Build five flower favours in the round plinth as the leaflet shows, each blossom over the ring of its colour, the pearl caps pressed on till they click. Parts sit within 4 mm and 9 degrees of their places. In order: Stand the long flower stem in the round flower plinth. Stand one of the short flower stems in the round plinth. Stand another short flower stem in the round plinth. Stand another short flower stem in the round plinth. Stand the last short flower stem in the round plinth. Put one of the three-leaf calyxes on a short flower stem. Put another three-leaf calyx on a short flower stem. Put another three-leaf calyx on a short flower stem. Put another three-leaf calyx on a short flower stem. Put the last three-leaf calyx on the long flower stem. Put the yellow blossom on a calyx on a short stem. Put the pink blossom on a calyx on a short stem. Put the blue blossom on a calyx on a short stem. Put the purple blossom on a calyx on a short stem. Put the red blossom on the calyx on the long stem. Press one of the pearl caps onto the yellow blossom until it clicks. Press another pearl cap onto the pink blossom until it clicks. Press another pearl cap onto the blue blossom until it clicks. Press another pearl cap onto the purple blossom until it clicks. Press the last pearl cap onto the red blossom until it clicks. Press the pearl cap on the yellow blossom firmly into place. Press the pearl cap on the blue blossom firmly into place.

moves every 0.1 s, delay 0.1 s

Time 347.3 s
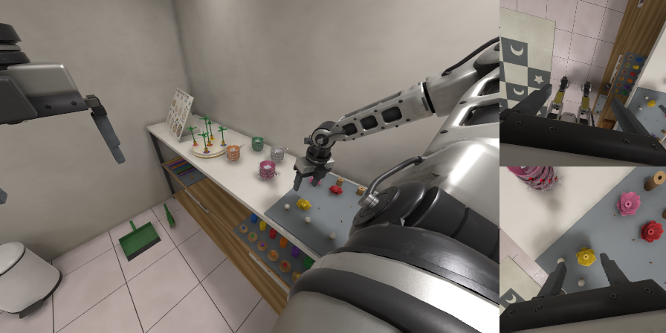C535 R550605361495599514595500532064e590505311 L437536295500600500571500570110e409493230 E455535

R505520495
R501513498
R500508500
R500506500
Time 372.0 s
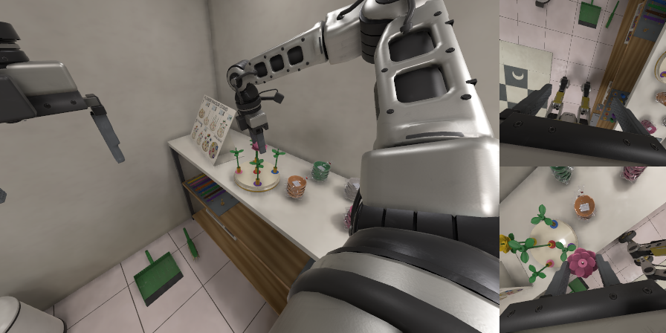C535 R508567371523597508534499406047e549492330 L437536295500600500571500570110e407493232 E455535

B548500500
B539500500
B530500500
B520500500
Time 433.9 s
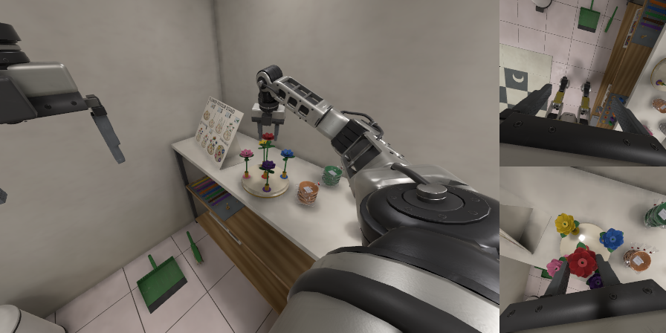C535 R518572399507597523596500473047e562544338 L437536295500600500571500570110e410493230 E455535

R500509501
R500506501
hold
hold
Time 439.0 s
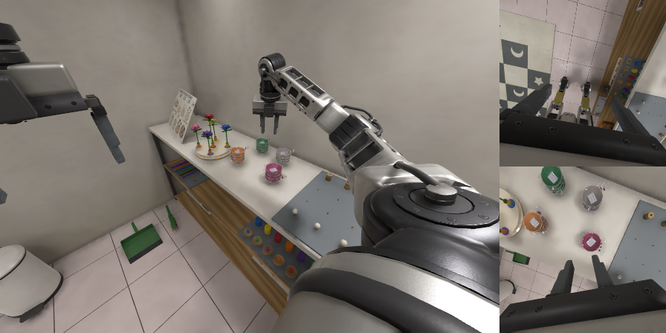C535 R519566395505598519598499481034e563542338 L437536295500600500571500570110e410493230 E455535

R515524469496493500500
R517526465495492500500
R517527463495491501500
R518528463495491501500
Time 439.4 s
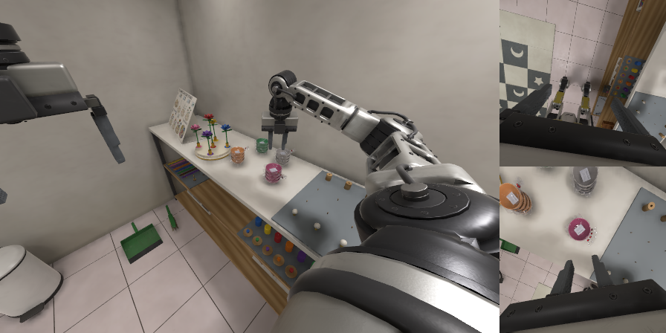C535 R526577380503599514600498493034e580539329 L437536295500600500571500570110e410493230 E455535

R518528463494491500500
R517527464494491500500
R517527466495492501500
R516527467496492501500
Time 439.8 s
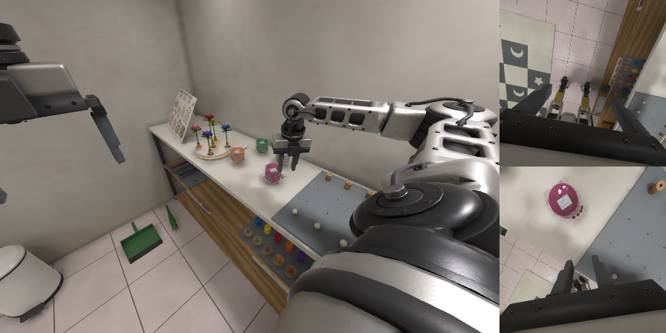C535 R534589365501600507600498507034e591527319 L437536295500600500571500570110e410493230 E455535

R515527469496492501500
R513528472496493500500
R512527477496495500500
R508524485497496500500
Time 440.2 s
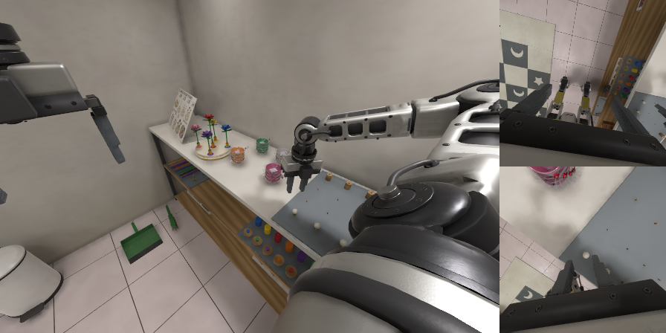C535 R540602352500600501599500517034e594520313 L437536295500600500571500570110e410493230 E455535

R504521491
R502516496
R501511499
R500507500
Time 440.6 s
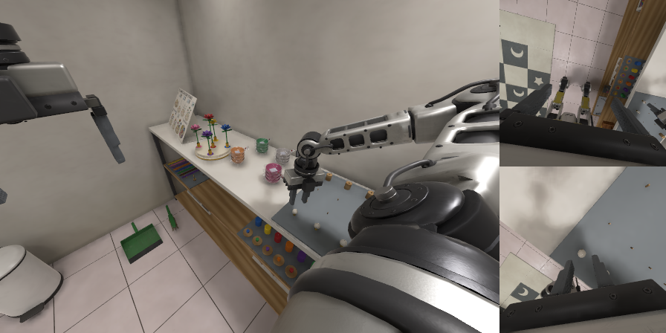C535 R541609350500600500598500519034e594521314 L437536295500600500571500570110e410493230 E455535

R500505500
R500503501
hold
hold
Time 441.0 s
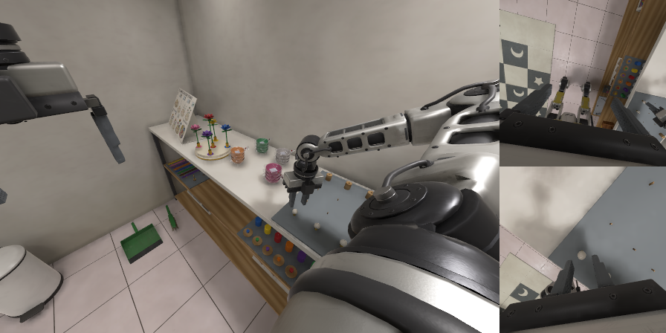C535 R541611350500600500598500519034e594521315 L437536295500600500571500570110e410493230 E455535

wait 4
R499500501
hold
hold
hold
R499510498500503500500
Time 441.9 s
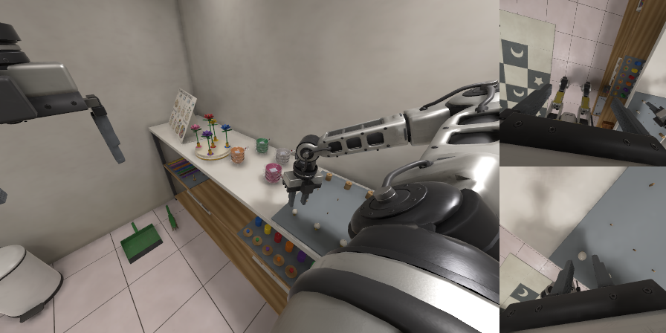C535 R540610350500600500598500519034e593522315 L437536295500600500571500570110e410493230 E455535

R498519497500506500500
R499522498
R500520499
R500512500
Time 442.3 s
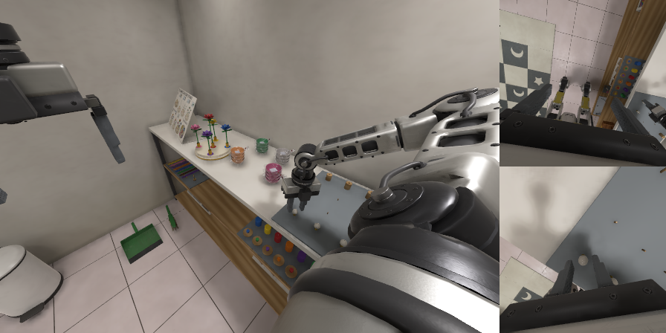C535 R540619349500600500599500514034e592525318 L437536295500600500571500570110e410493230 E455535

R500505500500501500500
hold
hold
hold
R500500500500500500466
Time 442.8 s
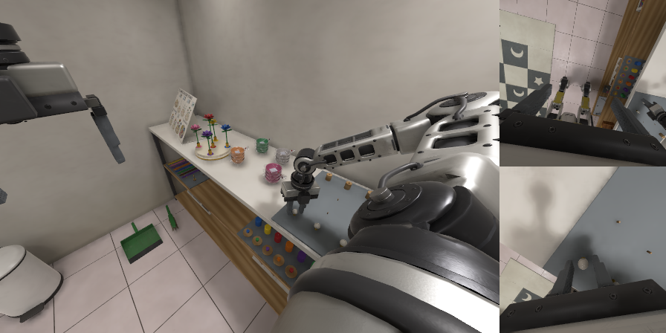C535 R540621349500600500599500513034e592526318 L437536295500600500571500570110e410493230 E455535

hold
hold
hold
R500494500
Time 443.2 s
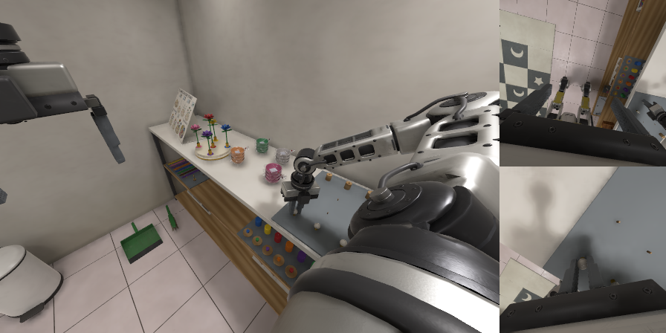C535 R540621350500600500599500513017e592526318 L437536295500600500571500570110e410493230 E455535

R500484500
R499472507e505494493
R497463519500501500500e504497495
R496459527e502503499
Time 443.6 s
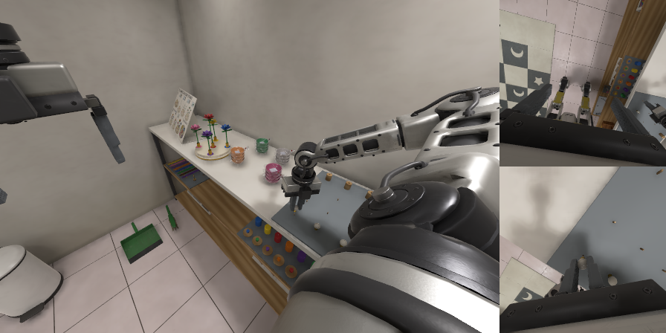C535 R540611352500600500599500513016e593524316 L437536295500600500571500570110e410493230 E455535

R496460532500502500500
R495461536500502500500
R494462537500502500500
R494462537500502500500
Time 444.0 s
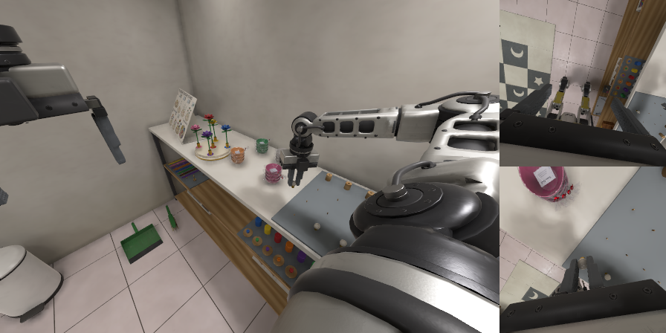C535 R538594366500600500600500510016e590529320 L437537295500600500571500570110e409493230 E455535

R495463538501502499500
R495463538501503499500
R495463538
R495466535500502500500
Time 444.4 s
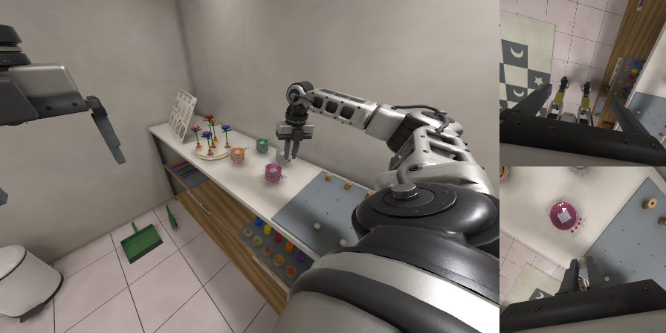C535 R536577383500600500600500506016e578540330 L437537295500600500571500570110e409493230 E455535

R495471530
R495474527501502499500e467492517
R497478523e475482513
R498482518501501499500e482483508
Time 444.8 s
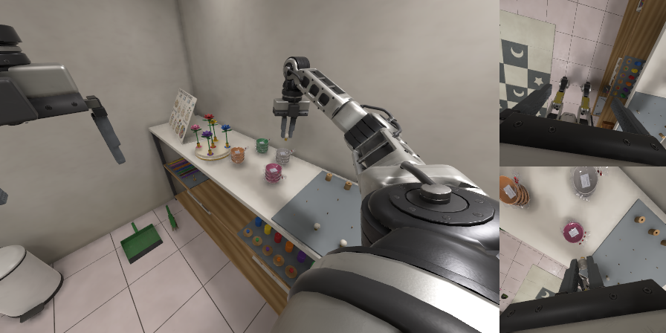C535 R533564396499600499600501504016e563537338 L437536295500600500571500570110e410493229 E455535

R500490510e489491504
R500497504e496498501
Re500500500
hold
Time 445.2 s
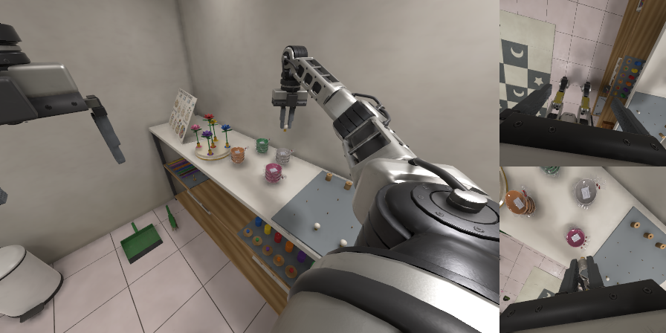C535 R533560399500600500600500503016e560535339 L437536295500600500571500570110e409493230 E455535

B501500500
B504500500
B511500500
B520500500
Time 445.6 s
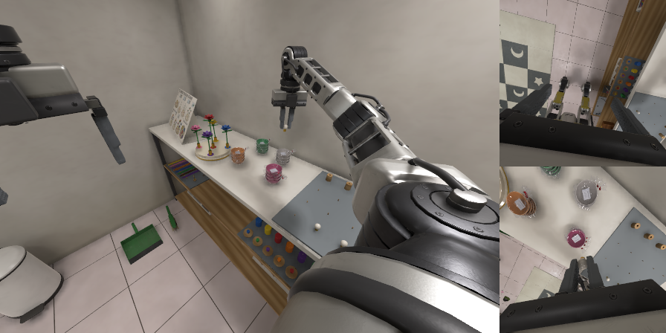C535 R533560399500600500600500503016e560535340 L437536295500600500571500570110e409493230 E455535

B528500500
B536500500
B543500500
B549500500
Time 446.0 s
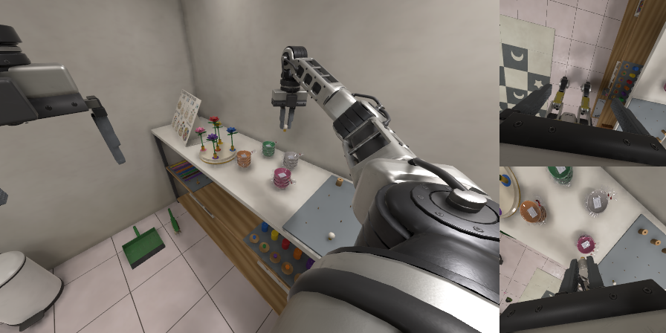C535 R533560399500600500600500503016e560535340 L437537295500600500571500570110e409493230 E455535

B555500500
B560500500
B563500500
B566500500
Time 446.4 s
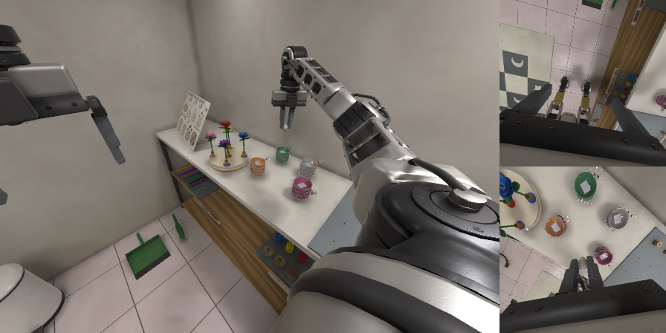C535 R533561399500600500600500503016e561535339 L437537295500600500571500570110e409493230 E455535

B568500500
B569500500
B569500500
B568500500
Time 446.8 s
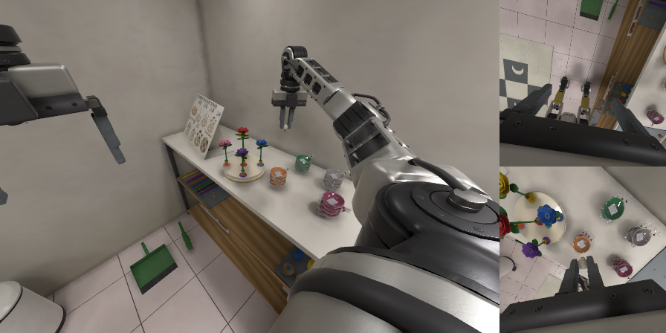C535 R533561399500600500600500503016e561535339 L437537295500600500571500570110e409493230 E455535

B565500500
B562500500
B558500499
B553500499
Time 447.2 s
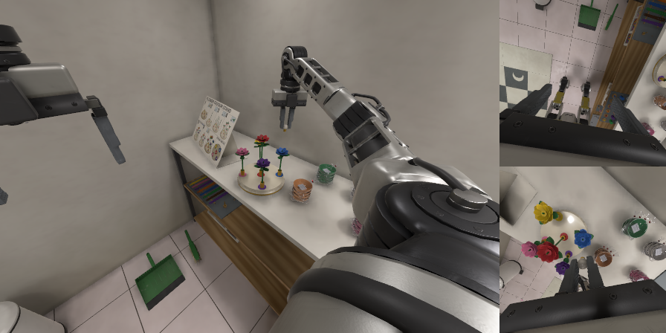C535 R533561399500600500600500503016e561535339 L437537295500600500571500570110e410493229 E455535

B546500500
B540500501
B533500500
B525500500
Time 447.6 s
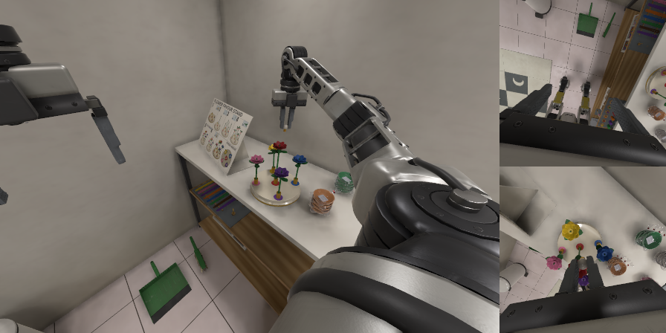C535 R533561399500600500600500503016e561535339 L437537295500600500571500570110e410493229 E455535

B516500500
B508500500
hold
hold
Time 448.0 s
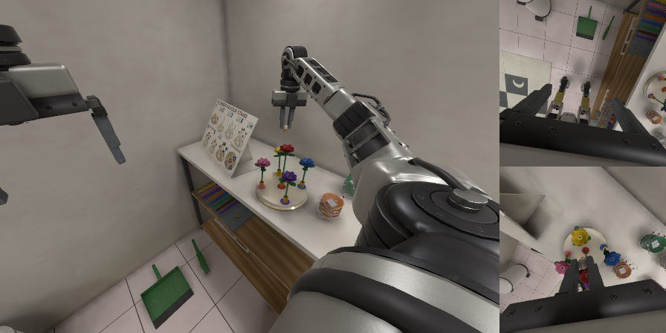C535 R533561399500600500600500503016e561535339 L437537295500600500571500570110e410493230 E455535

hold
hold
R500501500
R499507502
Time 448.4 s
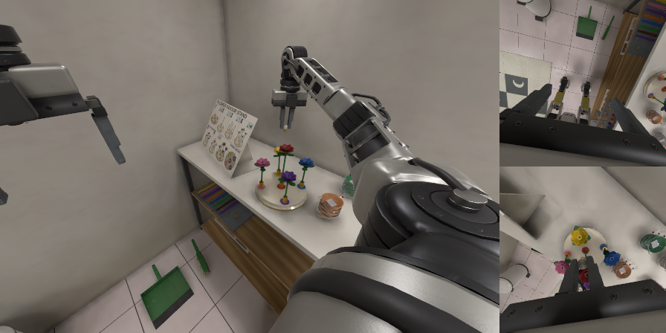C535 R533561399500600500600500503016e561535339 L437537295500600500571500570110e409493230 E455535

R497515503500501500500
R496523504500502500500
R496527506
R497524505
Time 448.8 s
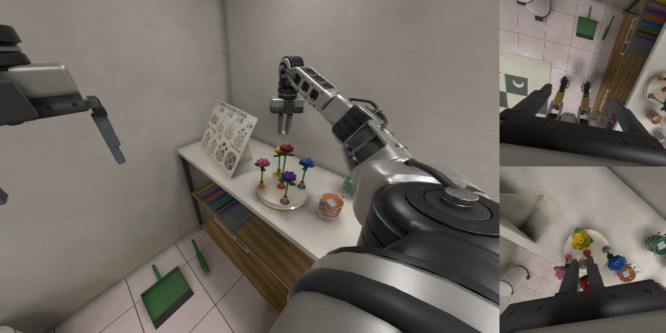C535 R532570401500600500600500501016e560538339 L437537295500600500571500570110e409493230 E455535

R498519502500501500500
R500514500
R500510500
R500506500
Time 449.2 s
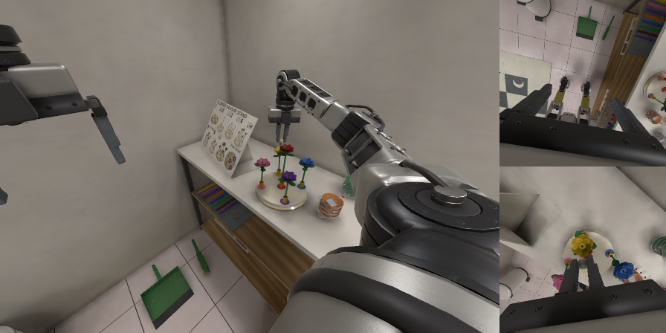C535 R531577402500600500600500500016e561540339 L437537295500600500571500570110e409493230 E455535

R500505500
R500503500
hold
R500500500
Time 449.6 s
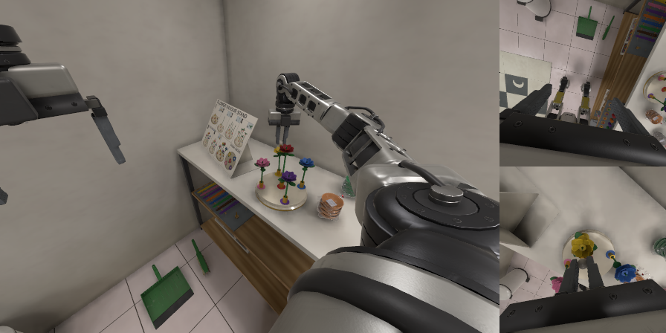C535 R531578402500600500600500500016e561541339 L437537295500600500571500570110e409493230 E455535

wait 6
R501500499
hold
hold
hold
R501501505
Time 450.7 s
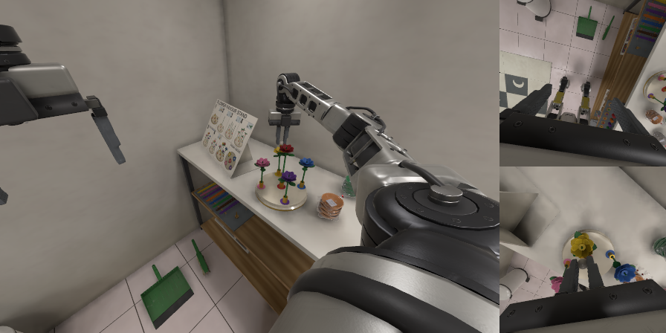C535 R532578402500600500600500500016e562541339 L437537295500600500571500570110e409493230 E455535

R501503509
R501506508
R501508506
R501507503501500500500
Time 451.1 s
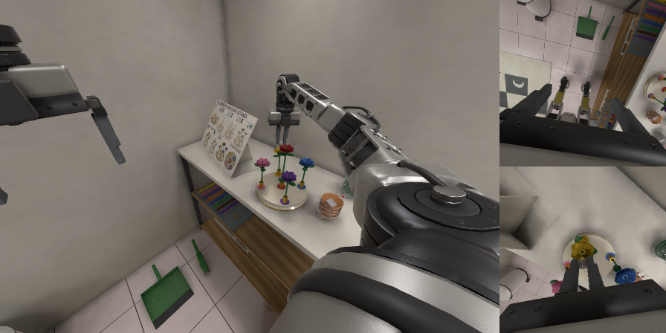C535 R532580405500600499600500500016e559541340 L437537295500600500571500570110e409493230 E455535

R500505501
R500504500
R500504500
R500505500
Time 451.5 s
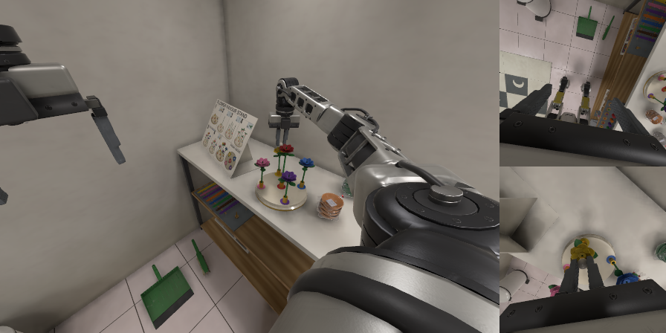C535 R532582405500600500600500501016e559542340 L437537295500600500571500570110e409493230 E455535

R500505499
R502504498
R503504496
R503505496
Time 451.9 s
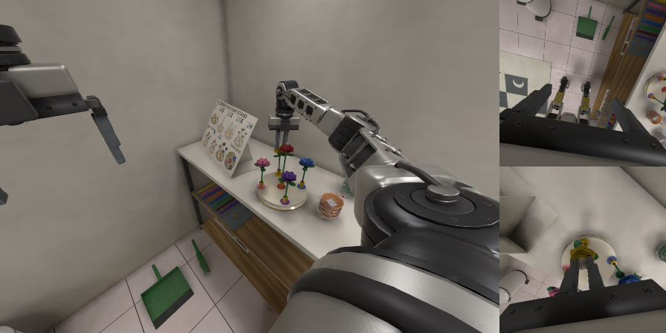C535 R533584404500600500600500500016e561542339 L437537295500600500571500570110e409493230 E455535

R502506497
R501507498
R501510500
hold
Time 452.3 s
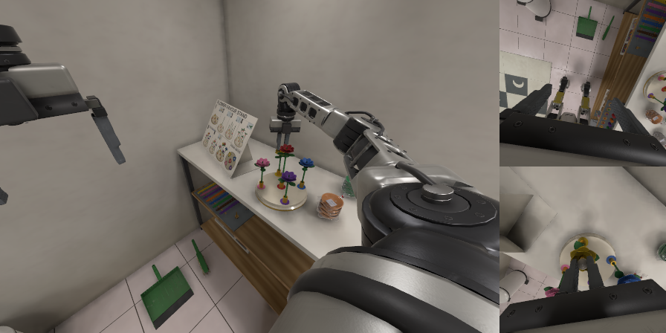C535 R533586404500600501600500500016e563543339 L437537295500600500571500570110e409493230 E455535

hold
R500505501
R501502500
R501498500
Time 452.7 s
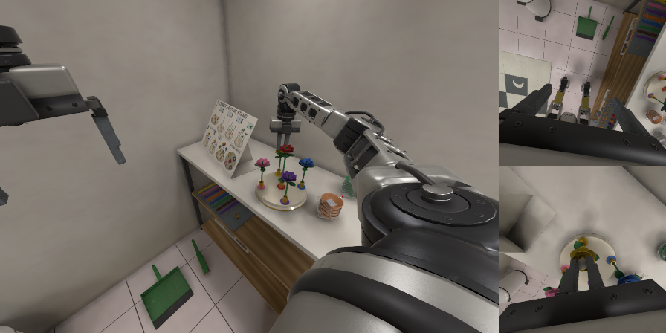C535 R533585404500600501600500500016e563543338 L437537295500600500571500570110e409493230 E455535

R500495500
hold
R500498500
hold
